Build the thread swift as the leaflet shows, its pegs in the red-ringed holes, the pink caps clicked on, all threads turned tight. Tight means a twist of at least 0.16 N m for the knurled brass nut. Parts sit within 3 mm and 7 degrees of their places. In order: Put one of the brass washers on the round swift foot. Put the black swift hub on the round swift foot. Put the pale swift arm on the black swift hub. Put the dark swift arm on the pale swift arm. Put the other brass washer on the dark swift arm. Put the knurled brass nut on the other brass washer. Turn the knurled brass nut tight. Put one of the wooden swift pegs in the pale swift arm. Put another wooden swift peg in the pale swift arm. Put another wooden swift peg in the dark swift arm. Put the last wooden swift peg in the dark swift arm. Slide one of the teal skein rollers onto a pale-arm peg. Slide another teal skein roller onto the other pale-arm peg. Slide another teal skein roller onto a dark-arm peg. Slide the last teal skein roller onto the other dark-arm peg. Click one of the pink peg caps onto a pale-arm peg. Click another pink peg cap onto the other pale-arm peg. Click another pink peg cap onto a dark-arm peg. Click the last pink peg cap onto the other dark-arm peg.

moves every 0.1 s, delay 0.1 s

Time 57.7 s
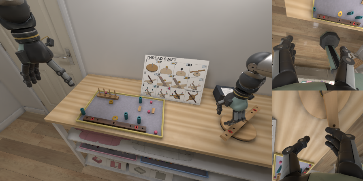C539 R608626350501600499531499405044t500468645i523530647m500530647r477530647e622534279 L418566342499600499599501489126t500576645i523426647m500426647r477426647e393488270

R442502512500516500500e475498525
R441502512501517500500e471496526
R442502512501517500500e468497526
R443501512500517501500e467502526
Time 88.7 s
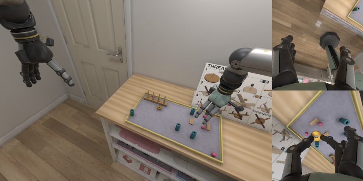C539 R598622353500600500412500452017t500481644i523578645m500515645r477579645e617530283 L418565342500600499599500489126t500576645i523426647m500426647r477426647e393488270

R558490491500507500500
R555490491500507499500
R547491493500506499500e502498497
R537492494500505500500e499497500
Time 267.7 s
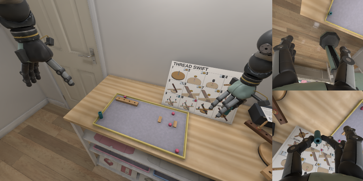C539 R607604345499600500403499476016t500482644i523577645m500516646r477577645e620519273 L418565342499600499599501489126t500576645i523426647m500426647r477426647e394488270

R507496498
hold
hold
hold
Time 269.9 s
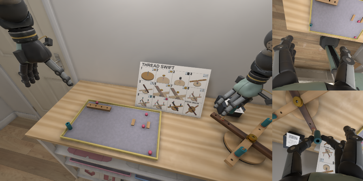C539 R611601345501600501403501477016t500482644i523577645m500516646r477577645e623518273 L418565342500600500599500489126t500576645i523426647m500426647r477426647e395488271

R505502500
hold
hold
hold
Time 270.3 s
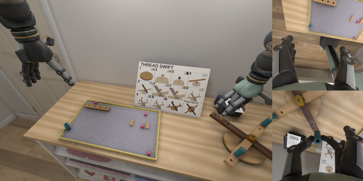C539 R610603345500600500403500477016t500482644i523577645m500516646r477577645e620518272 L418565342499600499599501489126t500576645i523426647m500426647r477426647e393488270

R502502507500500501500
R506505514500500502500
R506506514500500502500
R505506511
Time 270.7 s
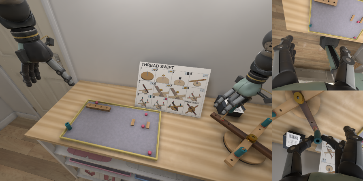C539 R612604348498600500403498477016t500482644i523577645m500516646r477577645e619519275 L418565342499600499599500489126t500576645i523426647m500426647r477426647e394488270

R502505505
R499505500
hold
hold
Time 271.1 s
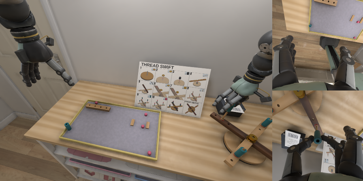C539 R613607351497600500403497477016t500482644i523577645m500516646r477577645e618521278 L418565342499600499599501489126t500576645i523426647m500426647r477426647e394488270

hold
R500500499
hold
R500499498
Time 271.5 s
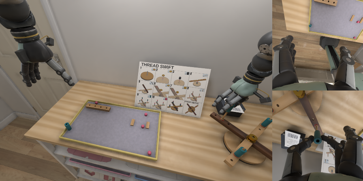C539 R613607352497600500403497477016t500482644i523577645m500516646r477577645e618521278 L418565342499600499599501489126t500576645i523426647m500426647r477426647e394488270

R501499498
hold
hold
hold
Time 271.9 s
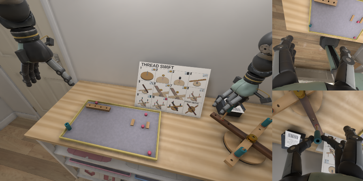C539 R613607351497600500403497477016t500482644i523577645m500516646r477577645e618521277 L418565342499600499599501489126t500576645i523426647m500426647r477426647e394488270

R500501499500500501500
R501503499
R501506498
R500508498
R499507499
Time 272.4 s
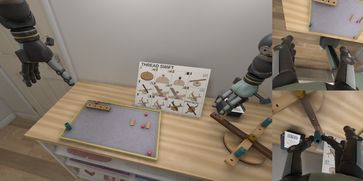C539 R614609351496600500403497477016t500482644i523577645m500516646r477577645e619522278 L418565342499600499599501489126t500576645i523426647m500426647r477426647e394488270

R499505499
R499503499
hold
hold
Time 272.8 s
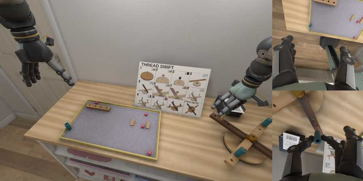C539 R613612351496600500403497477016t500482644i523577645m500516646r477577645e619524278 L418565342499600499599501489126t500576645i523426647m500426647r477426647e394488270

hold
hold
R500497498
R500494498
R500494499
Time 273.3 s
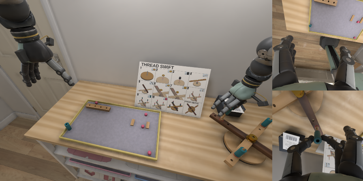C539 R613611351496600500403497477016t500482644i523577645m500516646r477577645e619524278 L418565342499600499599501489126t500576645i523426647m500426647r477426647e394488270

R500495499
R499496499
hold
R500499499
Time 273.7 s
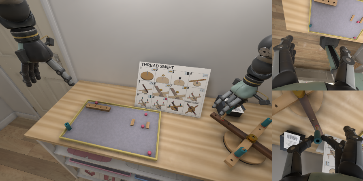C539 R613610351496600500403497477016t500482644i523577645m500516646r477577645e619523278 L418565342499600499599501489126t500576645i523426647m500426647r477426647e394488270

hold
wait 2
R500500500
R500502500
R499503499
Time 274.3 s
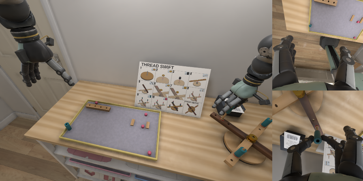C539 R614610352496600500403497477016t500482644i523577645m500516646r477577645e619523278 L418565342499600499599501489126t500576645i523426647m500426647r477426647e394488270

R499504499
R499504499
hold
hold
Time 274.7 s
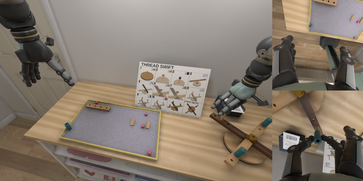C539 R614612352496600500403497477016t500482644i523577645m500516646r477577645e619524278 L418565342499600499599501489126t500576645i523426647m500426647r477426647e394488270

R500499498
hold
hold
hold
